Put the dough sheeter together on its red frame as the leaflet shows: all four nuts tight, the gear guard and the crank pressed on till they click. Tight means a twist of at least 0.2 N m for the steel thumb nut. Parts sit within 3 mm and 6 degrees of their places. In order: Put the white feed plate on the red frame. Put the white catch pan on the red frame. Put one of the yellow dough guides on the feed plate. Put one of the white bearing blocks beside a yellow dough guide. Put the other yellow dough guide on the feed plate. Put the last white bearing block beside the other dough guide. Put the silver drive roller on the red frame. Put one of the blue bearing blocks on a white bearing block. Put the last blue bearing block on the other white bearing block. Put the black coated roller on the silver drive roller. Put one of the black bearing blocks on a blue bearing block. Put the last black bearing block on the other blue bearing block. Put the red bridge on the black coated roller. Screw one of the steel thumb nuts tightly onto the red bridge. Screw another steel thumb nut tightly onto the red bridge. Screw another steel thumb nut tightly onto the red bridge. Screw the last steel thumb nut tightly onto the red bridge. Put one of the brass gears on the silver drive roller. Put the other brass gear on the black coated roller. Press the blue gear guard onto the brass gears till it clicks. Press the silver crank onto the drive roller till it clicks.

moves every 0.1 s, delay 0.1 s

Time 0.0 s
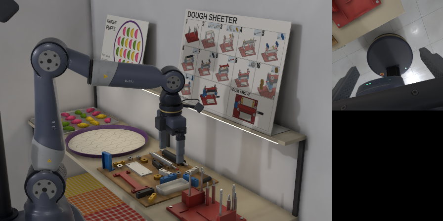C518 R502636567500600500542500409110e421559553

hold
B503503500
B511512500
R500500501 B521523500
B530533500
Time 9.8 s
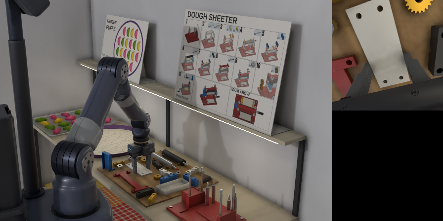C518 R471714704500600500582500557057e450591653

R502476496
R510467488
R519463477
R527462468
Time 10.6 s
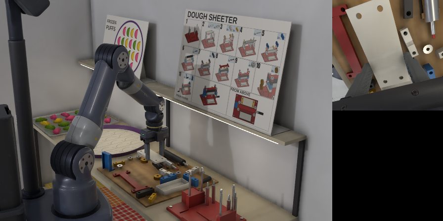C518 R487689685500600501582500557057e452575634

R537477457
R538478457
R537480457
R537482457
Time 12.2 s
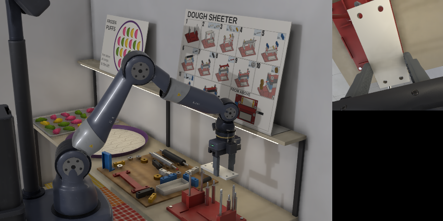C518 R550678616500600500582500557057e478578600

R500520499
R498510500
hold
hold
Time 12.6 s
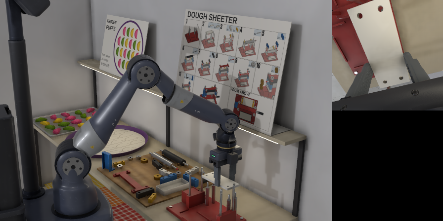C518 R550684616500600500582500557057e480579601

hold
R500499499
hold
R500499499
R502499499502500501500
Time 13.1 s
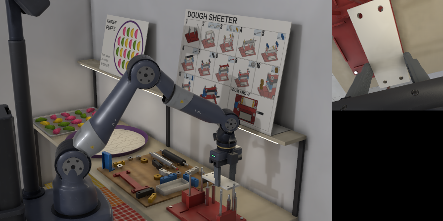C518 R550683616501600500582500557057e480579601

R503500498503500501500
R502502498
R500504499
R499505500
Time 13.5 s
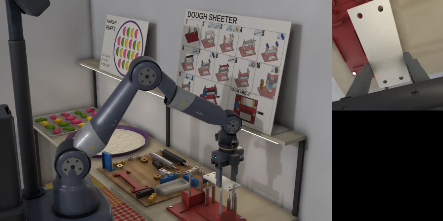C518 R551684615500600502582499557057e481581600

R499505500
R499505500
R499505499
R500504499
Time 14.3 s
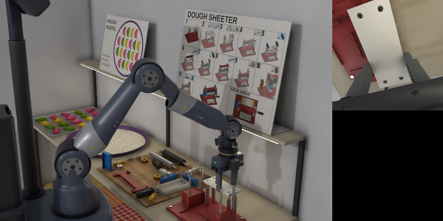C518 R551689615500600502582499557057e483582600

R499505499
R499504499
R500505499
R500505500
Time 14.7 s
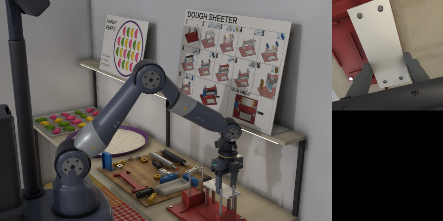C518 R551691615500600502582499557057e484583601

R499505499
R499504499500500500510
R499503499500500500508
hold
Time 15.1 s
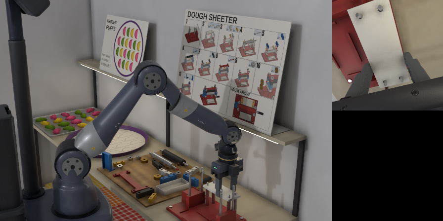C518 R551694615499600502582499557062e485584601

hold
R500499500
hold
hold
hold
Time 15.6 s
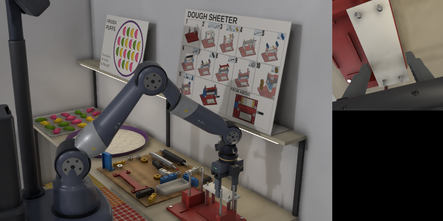C518 R552694615499600502582499557065e485584601

hold
hold
R498500500
hold
R499499500
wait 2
R499489499500502500500
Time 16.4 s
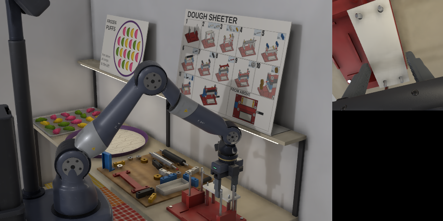C518 R551694615499600502582499557065e485584601

R498477501500505500500
R493465507500512500500
R486460515499520500500
R478462524499526500500
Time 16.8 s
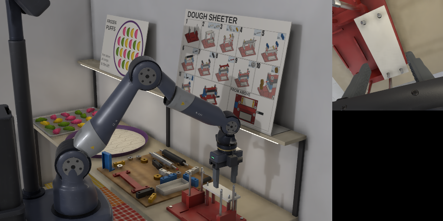C518 R549683617500600502589499546065e481580601

R473468532499530501503
R469478536500531501500
R467486539500531500500
R466496539499531500500
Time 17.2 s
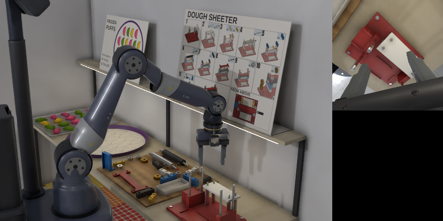C518 R537671632500600502600500503068e469572605

R466503541499532500500
R467511540500531500500
R468517538501530500500
R469524536501529500500
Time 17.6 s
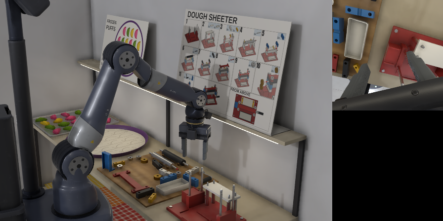C518 R523674649501600500591499458068e462570611

R470529535500529501500
R475532529500526501500
R481532523500523500500
R489525513501516499500
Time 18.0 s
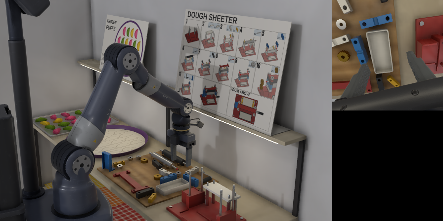C518 R511687663500600499567499426068e461573621

R494517506501509500500
R497509501
R499503500500501500500
hold
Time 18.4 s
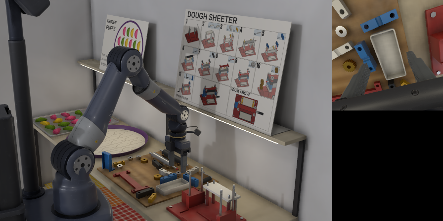C518 R509694666500600500557500418068e463576625

hold
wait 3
R501499498
hold
R500499499
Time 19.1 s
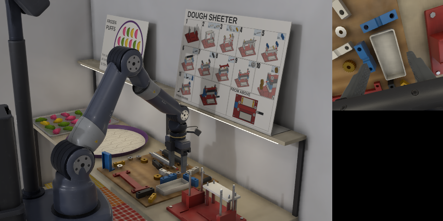C518 R509693666500600500557499418068e463576625

hold
hold
R499508499500500500497
R499517499500500500497
R498526500
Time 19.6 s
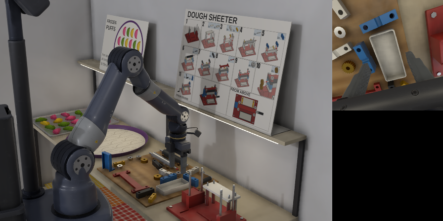C518 R509696666500600500557499418065e464577626

R498531500
R499528499
R500521499
R500515499
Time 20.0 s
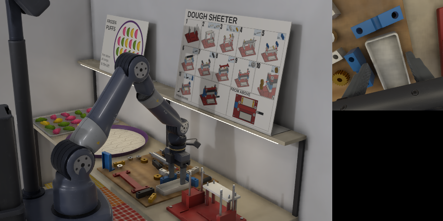C518 R509709666500600499557499418065e470584631

R500511499
R499506499
hold
hold
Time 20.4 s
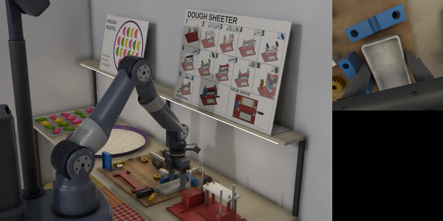C518 R509712666500600499557499418065e471586633

R500499499501500500483
hold
hold
hold
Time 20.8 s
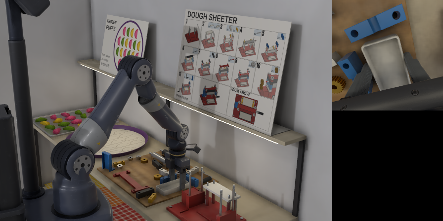C518 R509712666500600500557500418057e471586632

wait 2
R499490498500499500500
R498480497500497500500
R495475491500492500500
R491474482500487500500
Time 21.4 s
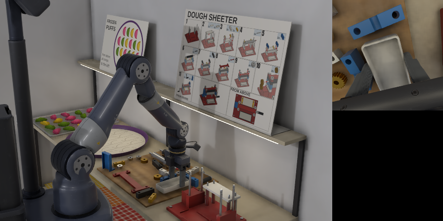C518 R509708666500600500559500419057e469583631

R486472468500481500500
R482472457500477500500
R482474449499473500500
R485478444499471501500
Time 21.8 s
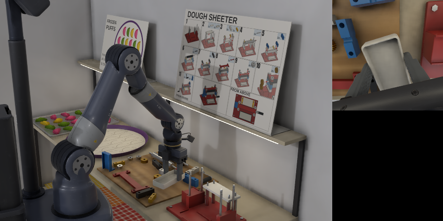C518 R502695651501600501581500441057e458570616

R492483442499469501500
R499487443500467500500
R509492447500465500500
R518497452499464500500
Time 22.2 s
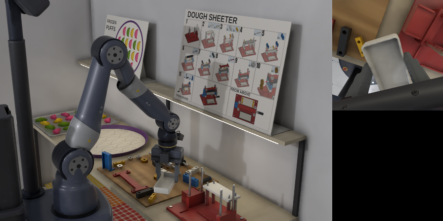C518 R500689627501600501599499485057e452564602

R529505458499464500500
R537512467499465500500
R539520478499468500500
R536525486499473499500
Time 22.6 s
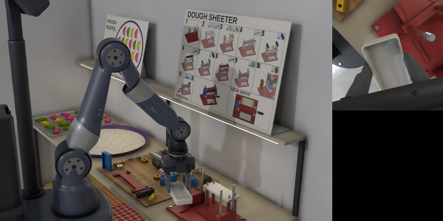C518 R513691611500600501593500537057e463568598

R524525493500482499500
R512521498500491499500
R504512499
hold
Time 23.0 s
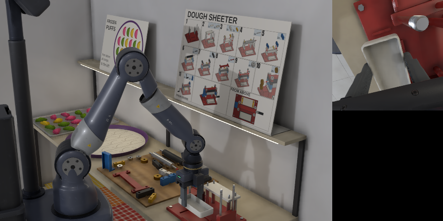C518 R521701608500600500582500557057e472574599

R500500500500500500500
hold
hold
R500501499
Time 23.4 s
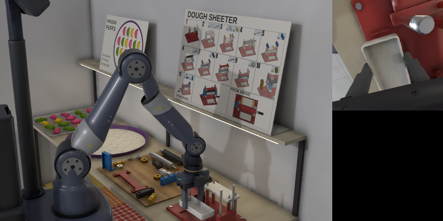C518 R522702608500600500582500557057e473574599

R500504499
R500505500
R499505500
R499505500
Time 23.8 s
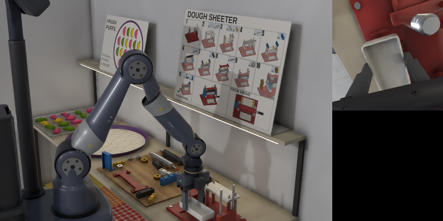C518 R522703608500600500582500557057e474575599

R500505499
R500505499
R500505500
R500505500
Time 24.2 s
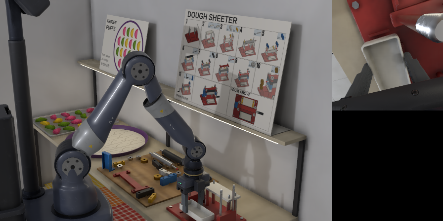C518 R522706608500600500582500557057e477577599

R500505500501500500500
R499505499
R499504499
R500504500
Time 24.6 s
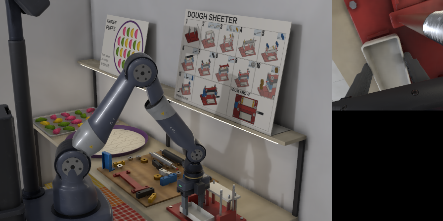C518 R522708608500600501582499557057e478578599

R500504500
R499505500
R499504499
hold
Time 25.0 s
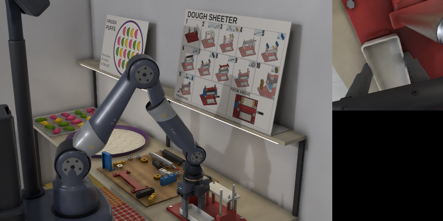C518 R522711608500600501582499557057e480579600

R500500500
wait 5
R499499500
hold
hold
R499500500500500500510
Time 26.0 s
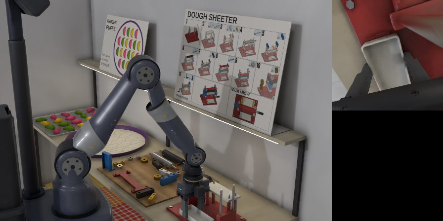C518 R522711609500600501582499557057e480579600

R499500500500500500508
hold
hold
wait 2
R500490499
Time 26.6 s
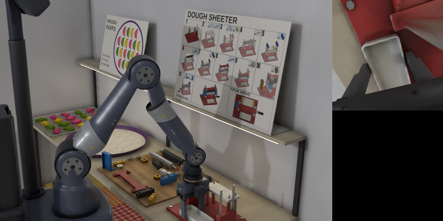C518 R522711609500600501582499557065e480579600

R500479499
R499470499
R497466500500499500500
R488471502500495500500
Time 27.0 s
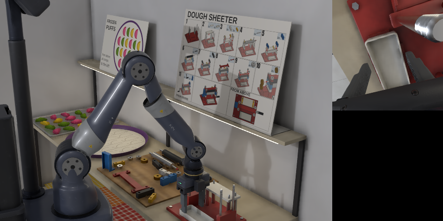C518 R522703609500600501582499557065e475575599

R476479505500491500500
R463484511500487500500
R454488517500485500505
R452493524500484500500
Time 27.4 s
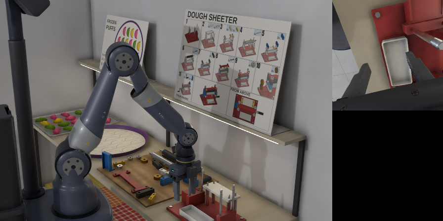C518 R510693612501600501572499569066e458566599

R454496530500483501500
R460500536500483501500
R466502541500483500500
R474505542500484500500
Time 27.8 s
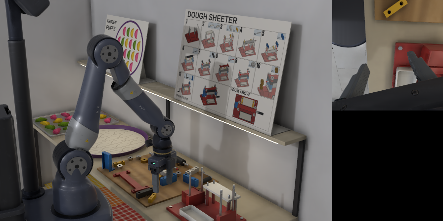C518 R493691624501600500556499583070e450563602

R484506537500487501500
R492507528500490501500
R497507519501492500500
R499504508
